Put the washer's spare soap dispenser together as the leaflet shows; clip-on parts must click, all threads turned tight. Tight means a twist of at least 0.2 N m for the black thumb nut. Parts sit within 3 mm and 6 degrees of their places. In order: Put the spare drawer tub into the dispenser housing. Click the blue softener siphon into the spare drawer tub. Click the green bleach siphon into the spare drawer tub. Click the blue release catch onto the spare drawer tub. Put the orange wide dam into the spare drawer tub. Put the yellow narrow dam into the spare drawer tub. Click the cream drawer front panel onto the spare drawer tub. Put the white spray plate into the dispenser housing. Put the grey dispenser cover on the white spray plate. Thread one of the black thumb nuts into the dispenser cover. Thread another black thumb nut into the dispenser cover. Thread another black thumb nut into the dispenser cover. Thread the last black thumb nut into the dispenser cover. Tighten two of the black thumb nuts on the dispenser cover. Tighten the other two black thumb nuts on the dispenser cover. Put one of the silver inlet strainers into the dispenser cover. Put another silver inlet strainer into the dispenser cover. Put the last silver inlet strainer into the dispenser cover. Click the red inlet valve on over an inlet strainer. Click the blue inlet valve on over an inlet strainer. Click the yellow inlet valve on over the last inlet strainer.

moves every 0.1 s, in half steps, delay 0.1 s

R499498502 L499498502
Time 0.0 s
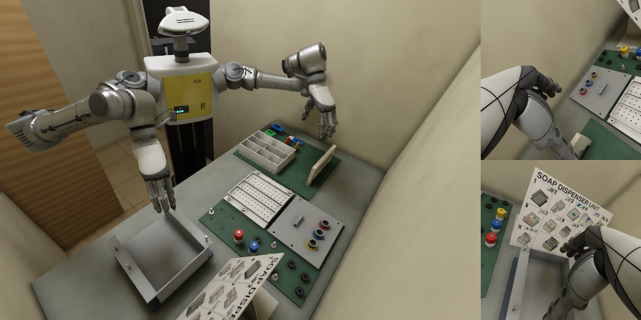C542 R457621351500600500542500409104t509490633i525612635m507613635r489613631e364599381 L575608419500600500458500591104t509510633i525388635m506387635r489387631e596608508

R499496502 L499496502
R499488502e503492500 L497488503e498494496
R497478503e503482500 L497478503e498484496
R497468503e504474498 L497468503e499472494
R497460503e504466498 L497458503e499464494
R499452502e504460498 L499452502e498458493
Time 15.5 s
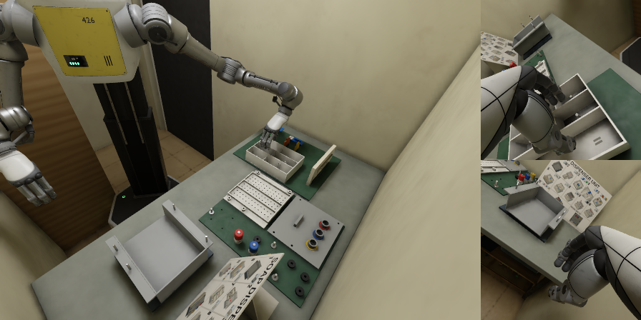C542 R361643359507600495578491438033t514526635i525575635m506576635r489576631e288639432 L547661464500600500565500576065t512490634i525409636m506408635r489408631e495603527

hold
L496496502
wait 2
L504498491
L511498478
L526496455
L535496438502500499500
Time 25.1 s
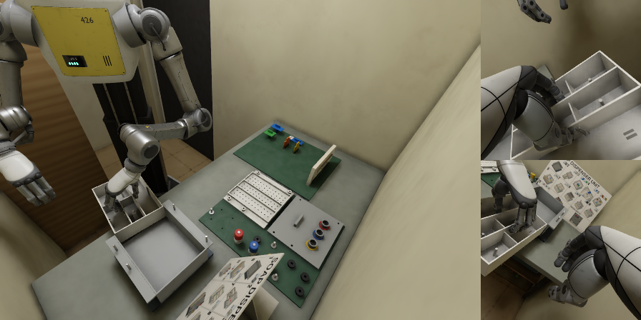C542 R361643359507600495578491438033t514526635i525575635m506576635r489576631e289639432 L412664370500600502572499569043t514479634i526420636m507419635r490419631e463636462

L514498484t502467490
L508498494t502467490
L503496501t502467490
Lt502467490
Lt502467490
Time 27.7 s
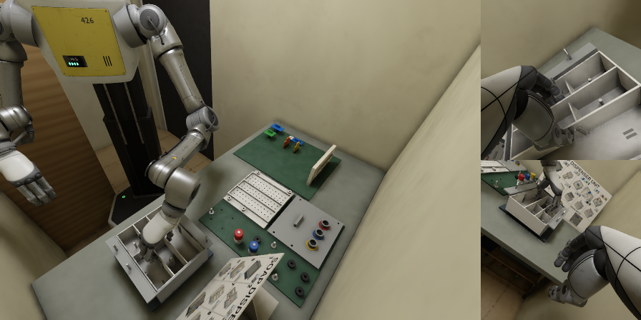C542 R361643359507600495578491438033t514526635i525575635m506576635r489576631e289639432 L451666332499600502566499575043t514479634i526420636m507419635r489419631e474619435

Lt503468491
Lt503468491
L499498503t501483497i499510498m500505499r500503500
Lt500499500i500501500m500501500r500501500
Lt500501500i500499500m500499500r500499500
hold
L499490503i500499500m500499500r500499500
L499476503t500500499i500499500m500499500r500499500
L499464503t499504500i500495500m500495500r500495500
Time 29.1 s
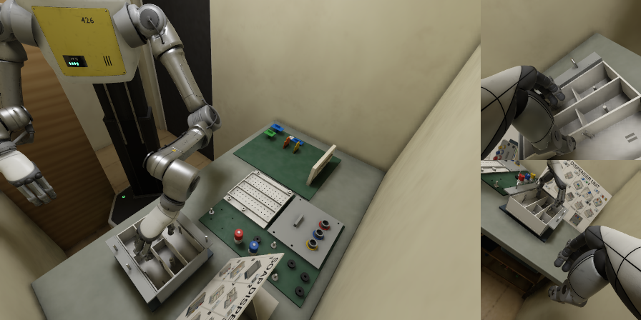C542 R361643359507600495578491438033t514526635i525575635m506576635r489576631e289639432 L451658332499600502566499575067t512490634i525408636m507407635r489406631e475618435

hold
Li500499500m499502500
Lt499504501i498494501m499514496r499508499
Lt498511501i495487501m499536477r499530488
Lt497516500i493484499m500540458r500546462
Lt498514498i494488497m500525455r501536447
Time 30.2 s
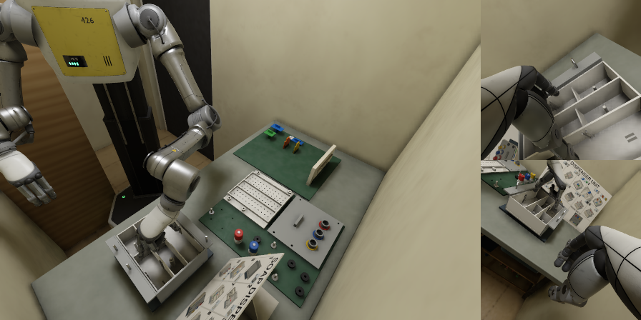C542 R361643359507600495578491438033t514526635i525575635m506576635r489576631e289639432 L451658332499600502566499575071t509510633i516391635m507453581r489457572e475618435

L507482512500496500500t501491501i500505500
L521480534500490500500t502489501i500507500
L538486568500480500500t502490500i500504499
L558494596500470500500t501491499i500503498
L571498616500462500500t502491500i500505499e523536624
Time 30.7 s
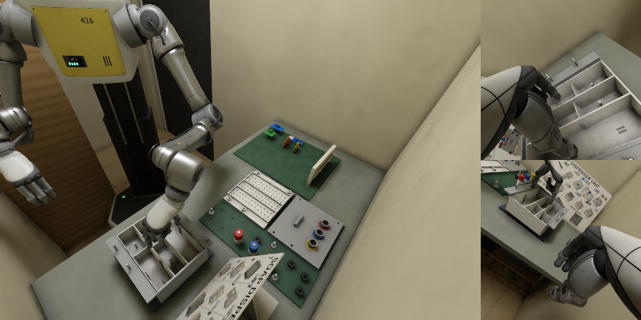C542 R361643359507600495578491439033t514526635i525575635m506576635r489576631e289639432 L457655342499600502557499582052t511495634i516401636m507453580r489457572e481622449

L577500627500460500500t502491500i500508500e515534635
L579500630500458500500t502490500i500510500e510524638
L579500630502458499500t502491500i500510500e504514634
L578500629502458499500t500498500i500510500e495508632
L578500629502460499500t500499500i500505500e489504628
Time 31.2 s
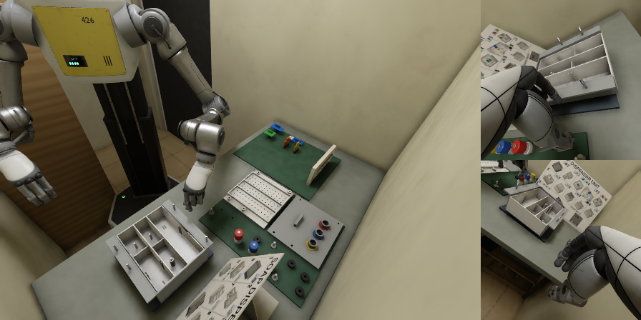C542 R361643359507600495578491438033t514526635i525575635m506576635r489576631e289639432 L477655375499600500523500597031t513481634i516415636m507453580r489457572e482628486

L579500628502460499500i500503500e482498623
L578500629502458499500t500499500e473494619
L578500629502458499500i500504500e465488614
L579500630502458499500t500491499i501511498m500500498r500499498e462486607
L579500630502458499500t500498500i500500499m500501500r500499500e458484600
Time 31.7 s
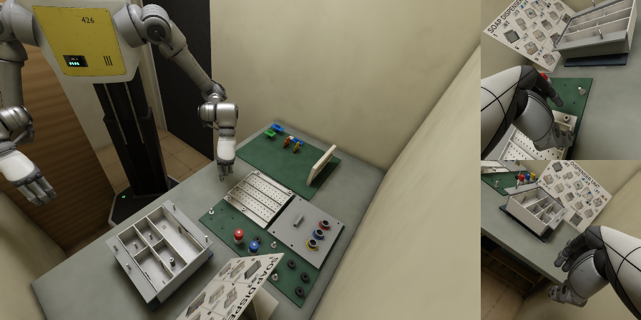C542 R361643359507600495578491438033t514526635i525575635m506576635r489576631e289639432 L499655408498600499486500599027t513480634i516421636m507453580r489457571e475626518

L578500629502458499500i500496500m500500501e455482590
L579500630502458499500i499494501e452480580
L579500630502458499500
L579500630502458499500
L579500630503458496500
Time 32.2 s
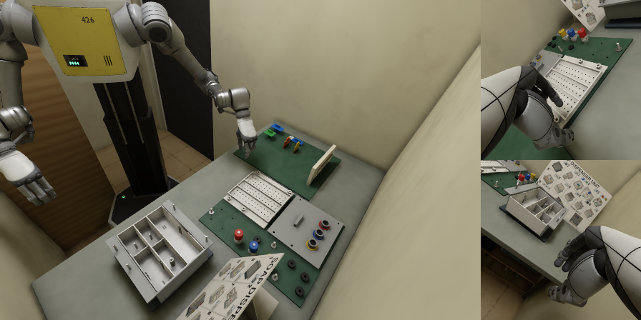C542 R361643359507600495578491438033t514526635i525575635m506576635r489576631e289639432 L520655442498600499450500587027t514479634i516419635m507453580r489456571e463620539

L579500630501458497500
L579500630502464499500
L576500630502472499500
L577500631502482499500
L579498630e507452544
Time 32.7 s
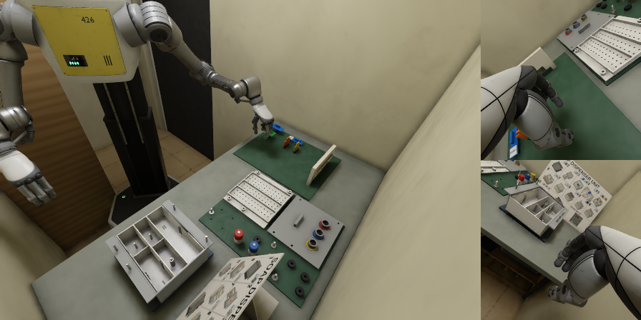C542 R361643359507600495578491438033t514526635i525575635m506576635r489576631e289639432 L541656475499600499426499567027t514479634i516419635m507453580r489456571e458612552

L579498630501496497500
L578498629
L571506621
L564524607
L547534579
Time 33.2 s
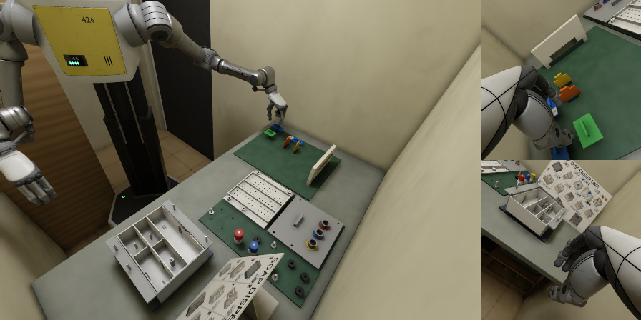C542 R361643359507600495578491438033t514526635i525575635m506576635r489576631e289639432 L561657508499600499424500565027t514479634i516419635m507453580r489456571e464599560

L527532547
L510520519
L501508506
hold
hold
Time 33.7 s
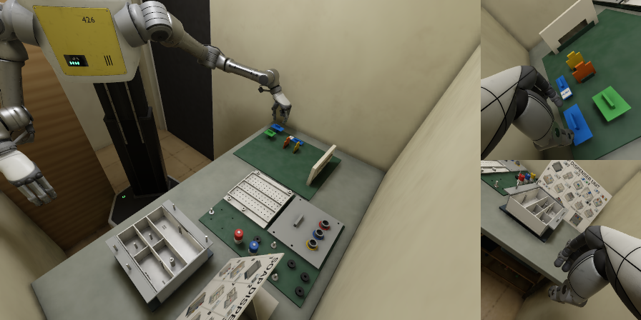C542 R361643359507600495578491438033t514526635i525575635m506576635r489576631e289639432 L567663517499600499424500565027t514479634i516419635m507453580r489456571e466599558

hold
hold
hold
L495498498
hold
hold
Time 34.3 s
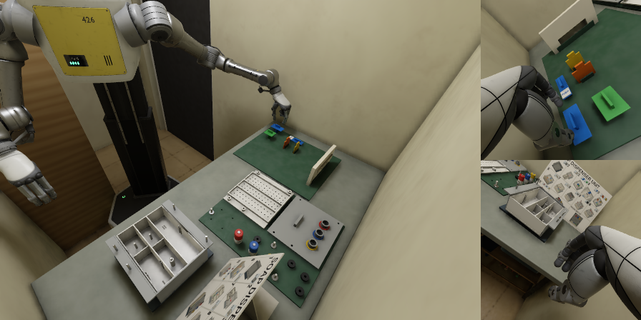C542 R361643359507600495578491438033t514526635i525575635m506576635r489576631e289639432 L567663517500600500424500565027t514479634i516419635m507453580r489456571e466599559

hold
L500504500
L501512497
L501524497
L500534500
L498530501
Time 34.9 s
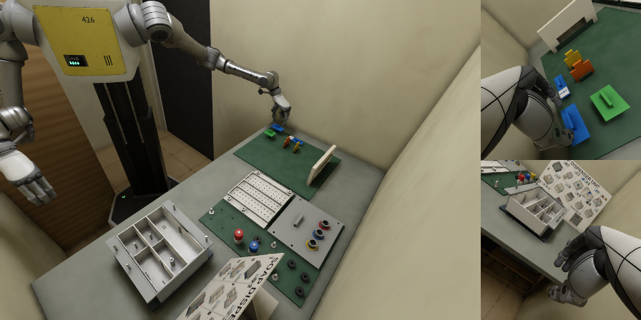C542 R361643359507600495578491438033t514526635i525575635m506576635r489576631e289639432 L567667517499600500424500565027t514479634i516419635m507453580r489456571e467601556

L498518501
hold
hold
hold
L498498501
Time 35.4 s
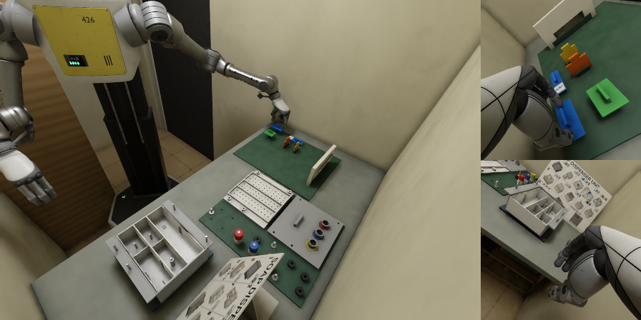C542 R361643359507600495578491438033t514526635i525575635m506576635r489576631e289639432 L567671517500600500424500565027t514479634i516419635m507453580r489456571e467602556

Lt500497500i500502500
Lt501494500i500505500
Li500505500
Lt501496500i500505500
Lt501496500i500505500
Li500505500
Lt500501500i500503500
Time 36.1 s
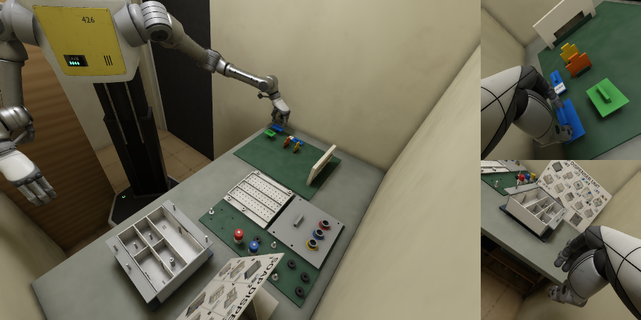C542 R361643359507600495578491438033t514526635i525575635m506576635r489576631e289639432 L567671517500600500424500565016t515472634i516426636m507453580r489456571e467602555

Lt500493498i501508498m500500499r500500499
L498496501t501484496i502515496m500500496r500500497
L498486501t502478494i503520494
L498470501t502479494m500500497r500500497
L496436502t502479494i503521494m500500497r500500497
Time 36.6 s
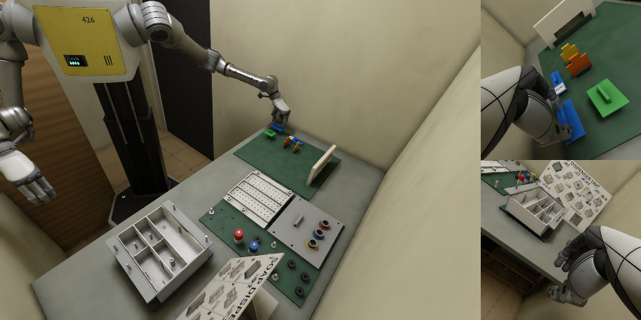C542 R361643359507600495578491438033t514526635i525575635m506576635r489576631e289639432 L567669517500600500424500565014t515471634i517428635m507453577r489456569e467601556

L495404498t502479494i503521493m500500497r500500497e501464527
L493390483t502479494m500500497r500499497
L491396462t502479493m500500497r500499497
L487426425t502478493m500500497r500499497
L479462389t502478494m500500497r500499497
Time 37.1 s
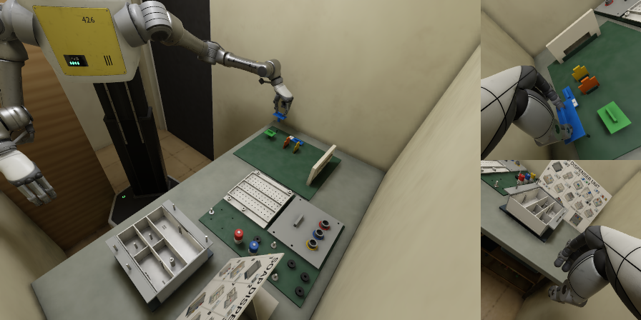C542 R361643359507600495578491438033t514526635i525575635m506576635r489576631e289639432 L566645511500600500424500565014t515471634i517429635m507453572r489455564e468593562

L473486365t502479494m500500497
L467494354t502479494m500499498r500499498
L460496353t502478494m500499498
L454498354t502478494e531552431
L451498356t502478494e532554424
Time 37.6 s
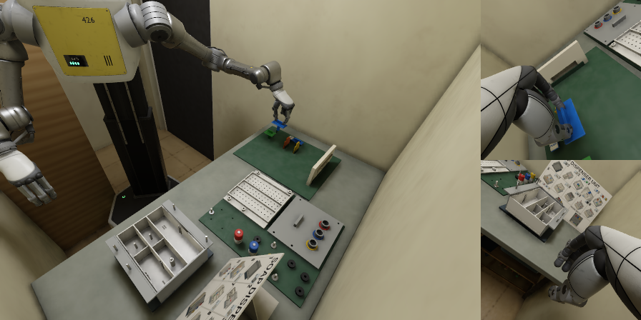C542 R361643359507600495578491438033t514526635i525575635m506576635r489576631e289639432 L558643475500600500424500565014t515471634i517429635m507452568r489454560e476604548

L445498359t502478493e532550420
L442498361498502501500t502478493
L436496364t503478493
L430496365t503478493
L426498370500502500500t503479494
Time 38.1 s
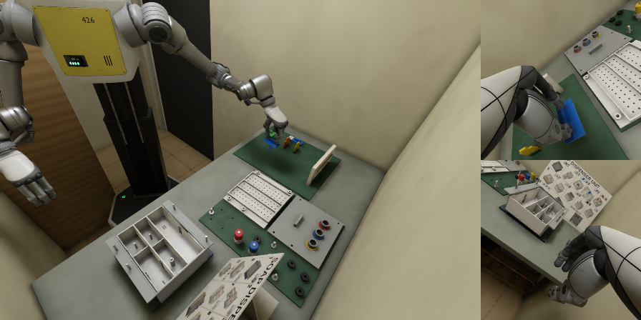C542 R361643359507600495578491438033t514526635i525575635m506576635r489576631e289639432 L543643437499600500424500565014t515471634i517428635m507452567r489454560e483616525

L419498373t503479494
L414498376t503479494
L408496379t503479493
L405496381t503478493
L399498386498502501500t503478493
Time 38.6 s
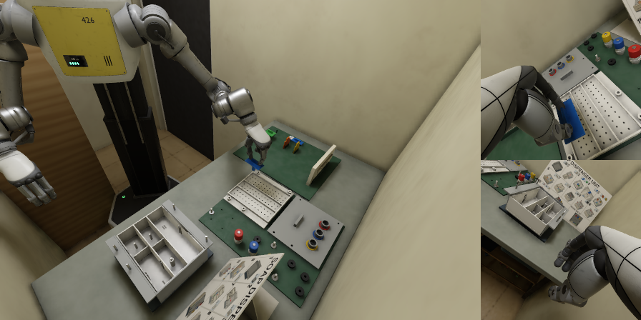C542 R361643359507600495578491438033t514526635i525575635m506576635r489576631e289639432 L521643403500600500425500566014t515471634i517428635m507452567r489454560e484626497

L394498391t503479494
L389496398
L386496402500502500500
L379498406
L377498409e447510397
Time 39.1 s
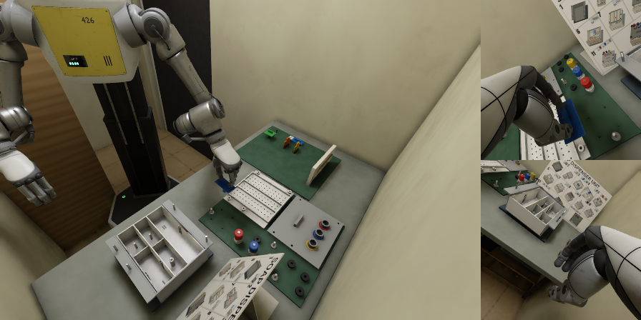C542 R361643359507600495578491438033t514526635i525575635m506576635r489576631e289639432 L493643375500600500425500567014t515471634i517429635m507452567r489454560e474632468

L373498416e443504401
L372498421e437502407
L368498427498502501500e429498413
L368496432e424494418
L378496441e427490428
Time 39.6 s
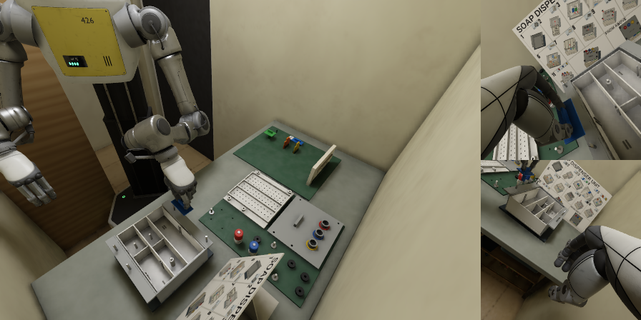C542 R361643359507600495578491438033t514526635i525575635m506576635r489576631e289639432 L458643353500600500426500567014t515471634i517429635m507452567r489454560e456633444

L394498454500502500500e438490443
L429504472
L463514486
L488536495
L500554500
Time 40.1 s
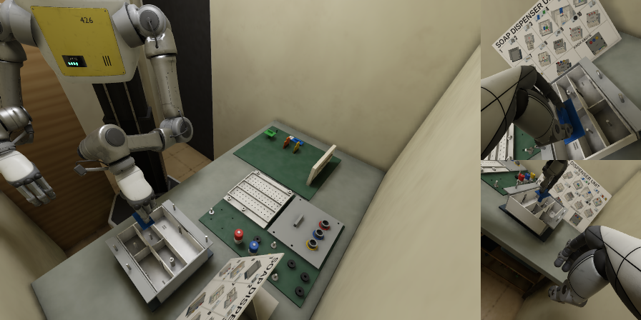C542 R361643359507600495578491438033t514526635i525575635m506576635r489576631e289639432 L438645343500600500426500568014t515471634i517429635m507452567r489454560e446632437

L502550504e509508518
L500534504e516502509
L502516504e514498504
hold
hold
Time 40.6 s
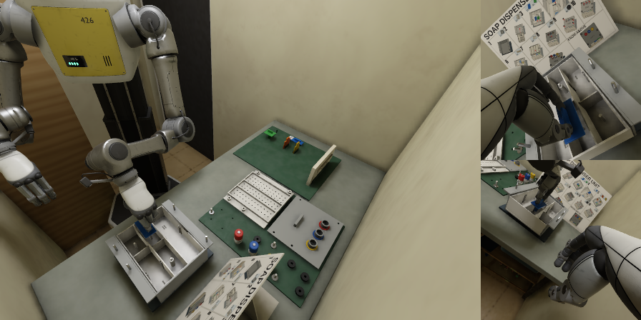C542 R361643359507600495578491438033t514526635i525575635m506576635r489576631e289639432 L438655343500600500426500568014t515471634i517429635m507452567r489454560e448633440

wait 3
L502498504
hold
hold
Lt505478494i502520494
hold
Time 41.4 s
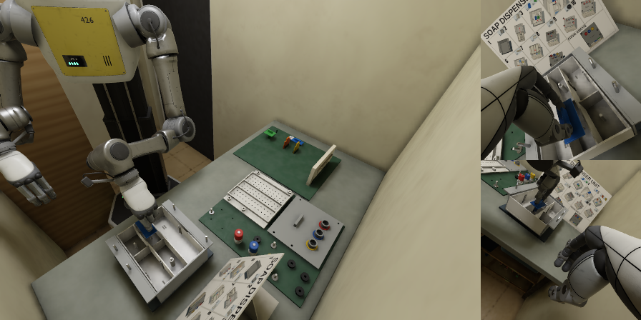C542 R361643359507600495578491438033t514526635i525575635m506576635r489576631e289639432 L439655343500600500426500568014t515471634i517428635m507452567r489454560e448633440

hold
L502498504497496499500
L503502505496492497500
L500508504496494497500
L499514503
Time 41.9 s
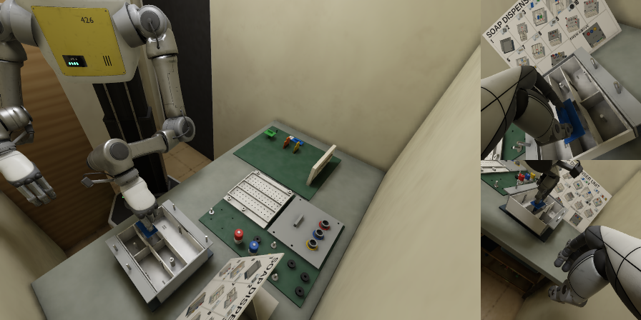C542 R361643359507600495578491438033t514526635i525575635m506576635r489576631e289639432 L439655344501600498424502565014t515470634i516428636m507452567r489454560e447633441

L501514502e507500501
L501512502e514496497
L501508502e512496496
hold
hold
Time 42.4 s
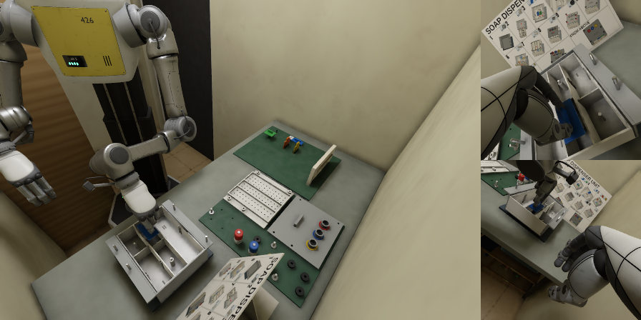C542 R361643359507600495578491438033t514526635i525575635m506576635r489576631e289639432 L439659344501600498424502565014t515470634i516428636m507452567r489454560e449633441

hold
L499506503
L501516502
L501522502
L499524503
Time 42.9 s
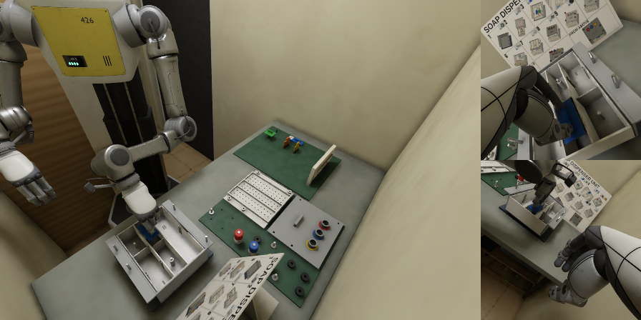C542 R361643359507600495578491438033t514526635i525575635m506576635r489576631e289639432 L439661344501600498424502565014t515470634i516428636m507452567r489454560e449634442

L499524503
L501522502
L501516502
L501518502
L501518502
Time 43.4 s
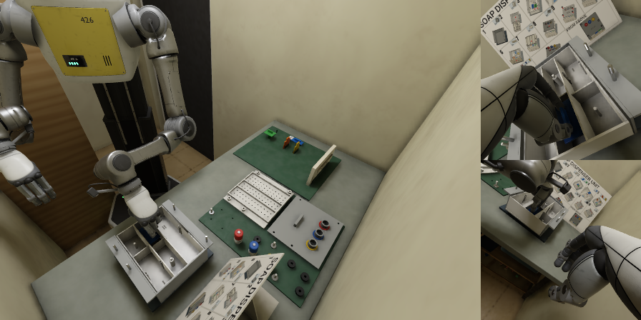C542 R361642359507600495578491438033t514526635i525575635m506576635r489576631e289639432 L439665344501600497424503565012t515469634i516429635m507452567r489454560e448634443

Lt501481494i503521493
L504510503t501481494
L502502504t501481494
L502496504t502480494
L502490504t502480494
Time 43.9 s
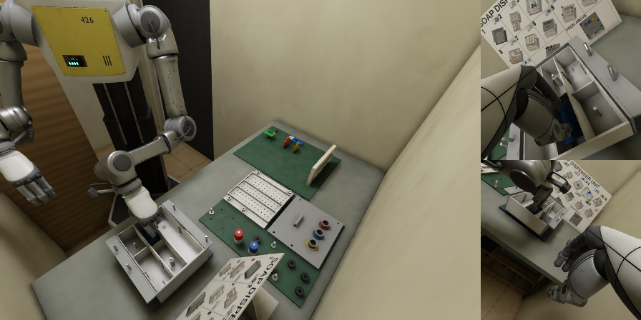C542 R361643359507600495578491438033t514526635i525575635m506576635r489576631e289639432 L439665343501600498424502565014t515470634i516429635m507452567r489454560e448634443

Lt502479494
Lt502479494i503520494
Lt502479494
Lt502478493
Lt502484496i503516496
L501498502t501494499i501505499
Lt500501500i499500500
L499498503i499499500
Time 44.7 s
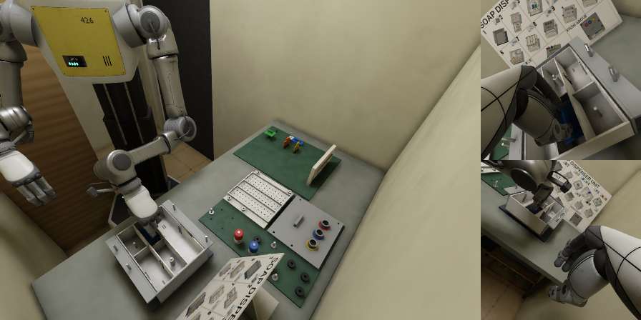C542 R361643359507600495578491438033t514526635i525575635m506576635r489576631e289639432 L439665343501600498424502565016t515472634i516428636m507452567r489454560e448634443

L499496503
L499488503t500500499i500499500
L502472504t499503500i500498500
L512440510t499507500i501494499m500501504r500501503e515490485
L526416520i501494499m500501506r500501506e526486486
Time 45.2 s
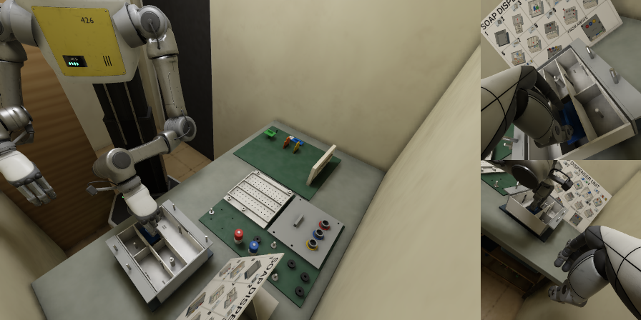C542 R361643359507600495578491438033t514526635i525575635m506576635r489576631e289639432 L439660344501600497424502565020t514474634i516425636m507452568r489454560e450634442

L556420538i500496500m500500506r500501506e542490507
L586438559t500501500m500500507r500501506e556496533
L607466577m500500506r500501505e567502562
L617486587m500500505r500501504e572502584
L618498594e570500597
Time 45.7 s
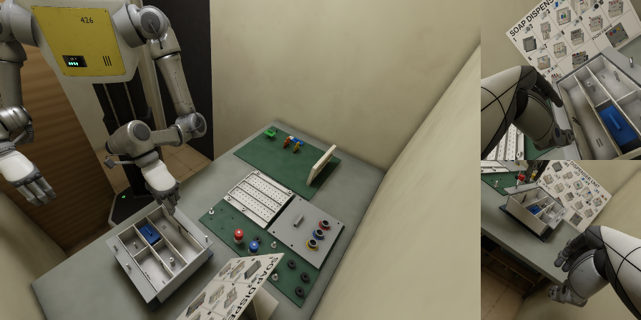C542 R361643359507600495578491438033t514526635i525575635m506576635r489576631e289639432 L459645357501600497424503565027t514479634i516419636m507453578r489456570e465633454

L615500597e564494604
L610500600e558488609
L606498602e553482612
L602498606e546478616
L599498608e538472618
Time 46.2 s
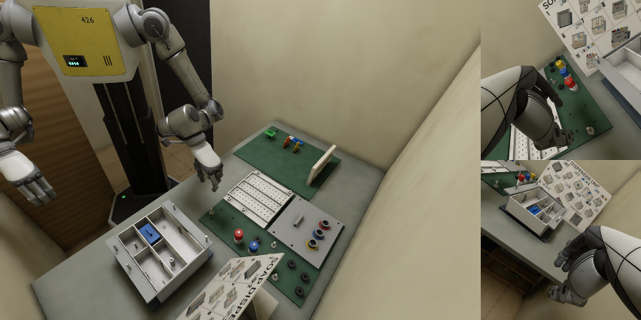C542 R361643359507600495578491438033t514526635i525575635m506576635r489576631e289639432 L489645383501600497424502565027t514479634i516419636m507453580r489456571e480630485

L596498612502500499500e531464622
L591498615e522458622
L588498618
L585498620
L579498623
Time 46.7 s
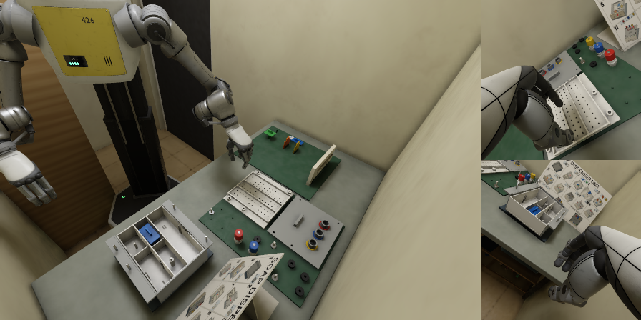C542 R361643359507600495578491438033t514526635i525575635m506576635r489576631e289639432 L514645413500600498424502565027t514479634i516419636m507453580r489456571e484619519

L576498625502498499500
L571498628
L567498630502500499500
L564498633
L561498635
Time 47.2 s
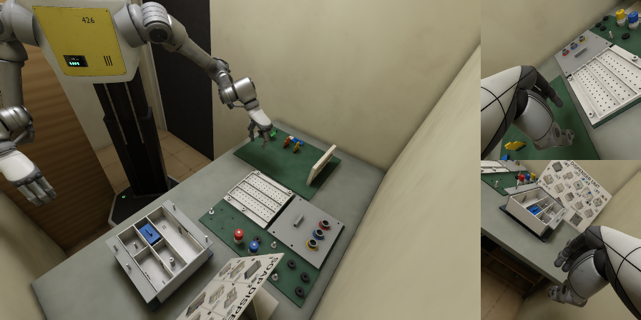C542 R361643359507600495578491438033t514526635i525575635m506576635r489576631e289639432 L534645447500600499424501565027t514479634i516419636m507453580r489456571e478603547

L556500635
L553506637
L548526637
L544546638503500501500
L537566625
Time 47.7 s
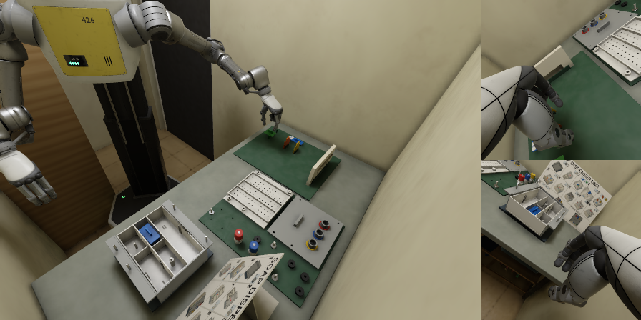C542 R361643359507600495578491438033t514526635i525575635m506576635r489576631e289639432 L549649483500600499424500566027t514479634i516419636m507453580r489456571e469587564

L529572605
L516556568
L508532536
L500512513
L497502504
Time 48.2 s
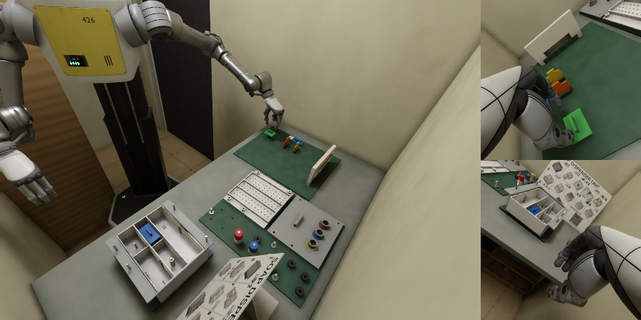C542 R361643359507600495578491438033t514526635i525575635m506576635r489576631e289639432 L555663503499600500425500566027t514479634i516419636m507453580r489456571e467586566

hold
hold
hold
hold
L496498497
hold
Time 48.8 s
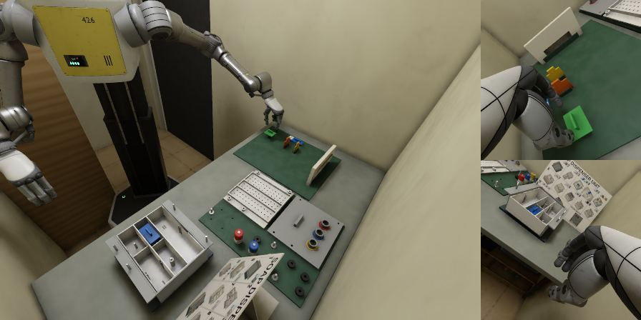C542 R361643359507600495578491438033t514526635i525575635m506576635r489576631e289639432 L555663503500600500424500565027t514479634i516419636m507453580r489456571e467586566

hold
hold
L498504501
L498512501499498498500
L498526501
L498536501
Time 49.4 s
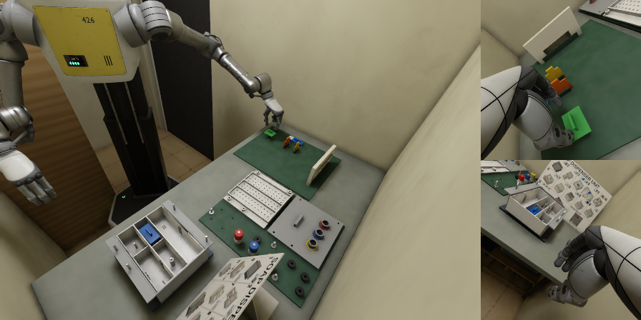C542 R361643359507600495578491438033t514526635i525575635m506576635r489576631e289639432 L555665502500600500424500565027t514479634i516419636m507453580r489456571e466589565

L498530501
L498518501
L496508502
hold
hold
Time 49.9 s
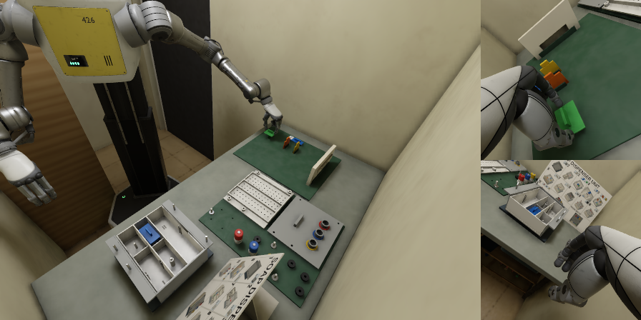C542 R361643359507600495578491438033t514526635i525575635m506576635r489576631e289639432 L555671503500600500424500565027t514479634i516419636m507453580r489456571e466592563

hold
Lt500497500i500504500
L498498501500502500500t501495500i500506500
Li500506500
L498498501500500500500t501496500i500506500
Lt500496500i500500499
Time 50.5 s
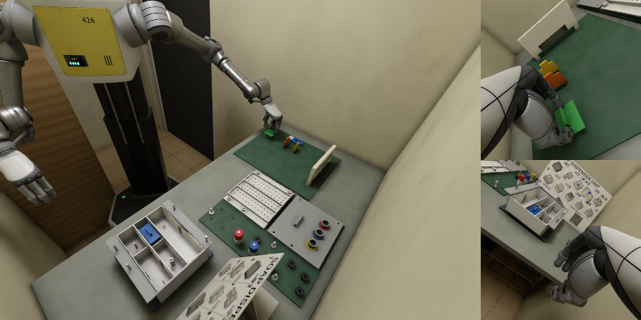C542 R361643359507600495578491438033t514526635i525575635m506576635r489576631e289639432 L555671503500600500424500565020t514475634i516425636m507453580r489456571e466591564

Li500499500
Lt501496500
L498494501t501496500
L498486501t500499500
L497470499t500494498i501509498m500500499r500500499
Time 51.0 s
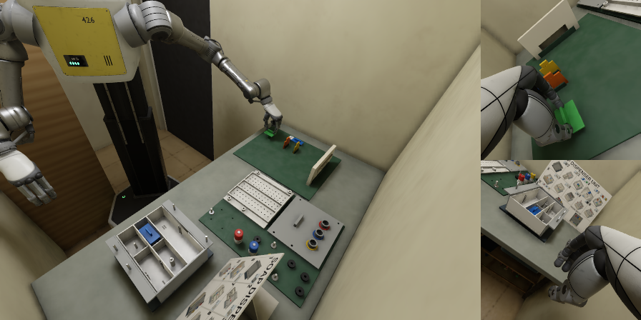C542 R361643359507600495578491438033t514526635i525575635m506576635r489576631e289639432 L555671503500600500424500565016t515471634i516424636m507453580r489456571e466591564

L496436497t501486496i502517496m500500496r500500497
L495404491t502479493i503522493e490482515
L487390466t502479494i503520494m500500497r500500497e482516500
L477398435t502479494i503520494m500500497r500500497e490546481
L464428399t502479494m500500497r500500497e508556464
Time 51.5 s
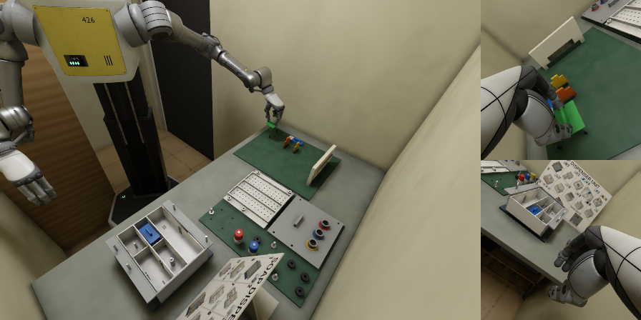C542 R361643359507600495578491438033t514526635i525575635m506576635r489576631e289639432 L553650498501600500424501565014t515470634i517427635m507452576r489456567e463591565

L455462372t502479494m500500497r500499497e526556450
L448486360t502479494m500500497r500499497e533558439
L443494358t502480494m500500497r500499497
L436496359t502480494m500500497r500499497
L433496361t502480494m500500497
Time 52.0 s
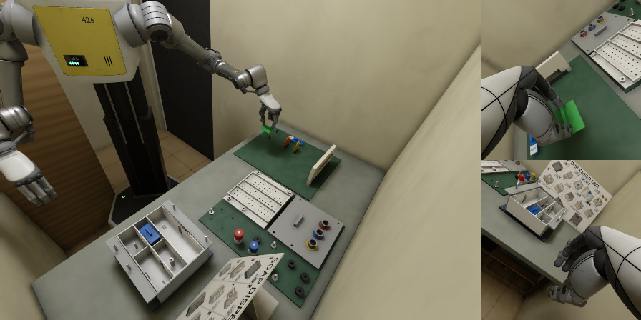C542 R361643359507600495578491438033t514526635i525575635m506576635r489576631e289639432 L540643463500600500424500565014t515469634i517427635m507452571r489455562e471607549

L430496365t502479494m500499498r500499498
L427496367498502501500t502479494r500499499
L423498369t502480494
L420498371t502480494
L414498373t502479494
